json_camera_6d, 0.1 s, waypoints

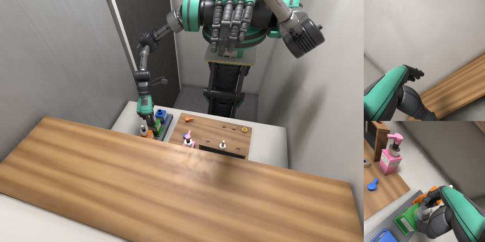R -152 -9 932, 8 61 79, 2 79 -61, 28, tips 14 25 124, 24 69 125, 6 68 124, -10 40 59, -21 39 53. L 88 -172 420, -7 91 40, 28 -36 89, 96, tips 15 12 123, 21 -106 124, 4 -106 125, -13 -107 122, -28 -104 102. Base. Camera 855, -8 -62 -78
{"right": {"position": [-0.152, -0.009, 0.932], "rotation": [0.997, -0.062, -0.050, 0.019, 0.792, -0.610], "gripper": 0.028, "thumb": [0.014, 0.025, 0.124], "index": [0.024, 0.069, 0.125], "middle": [0.006, 0.068, 0.124], "ring": [-0.010, 0.040, 0.059], "little": [-0.021, 0.039, 0.053]}, "left": {"position": [0.088, -0.172, 0.420], "rotation": [-0.957, -0.176, 0.230, 0.281, -0.363, 0.888], "gripper": 0.096, "thumb": [0.015, 0.012, 0.123], "index": [0.021, -0.106, 0.124], "middle": [0.004, -0.106, 0.125], "ring": [-0.013, -0.107, 0.122], "little": [-0.028, -0.104, 0.102]}, "base": [0.000, 0.000, 0.000]}

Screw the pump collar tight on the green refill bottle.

{"right": {"position": [-0.152, -0.009, 0.933], "rotation": [0.881, 0.328, -0.341, -0.467, 0.719, -0.515], "gripper": 0.015, "thumb": [0.017, 0.038, 0.121], "index": [0.023, 0.060, 0.124], "middle": [0.006, 0.062, 0.123], "ring": [-0.010, 0.041, 0.057], "little": [-0.021, 0.040, 0.051]}, "left": {"position": [0.088, -0.171, 0.420], "rotation": [-0.957, -0.177, 0.231, 0.282, -0.367, 0.886], "gripper": 0.096, "thumb": [0.015, 0.012, 0.123], "index": [0.021, -0.106, 0.124], "middle": [0.004, -0.106, 0.125], "ring": [-0.013, -0.107, 0.122], "little": [-0.028, -0.104, 0.102]}, "base": [0.000, 0.000, 0.000]}
